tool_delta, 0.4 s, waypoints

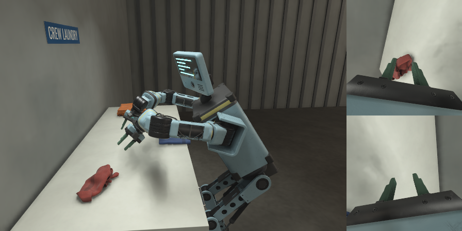R -319 535 1442, -51 86 2, -86 -51 4, 45. L -296 547 1216, -72 66 -21, 63 75 19, 41. Base. Camera 1489, -1 29 96, 100 2 0

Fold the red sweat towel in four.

R500500500 L500500500 B510567522
